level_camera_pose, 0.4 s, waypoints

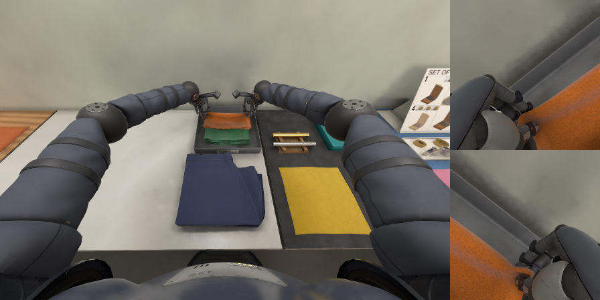R 113 503 637, -5 100 0, -8 0 100, 0, tips 14 43 122, 22 59 126, 3 58 125, -13 51 122, -27 54 109. L -101 503 633, 6 100 0, -8 0 -100, 0, tips 22 -44 123, 25 -61 127, 4 -53 125, -12 -48 122, -28 -50 109. Base. Head 0 52. Camera 569, 0 78 62, 100 0 0
R528626409495600500492500600000t500500500i500500500m500500500r500500500l500500500 L475626408506600500492500400000t500500500i500500500m500500500r500500500l500500500 B500500500 E500500

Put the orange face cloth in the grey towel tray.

R529626411494600505492495600000t505529484i498480491m501490495 L475626410505600505492505400000t499470483i494526489m501509495
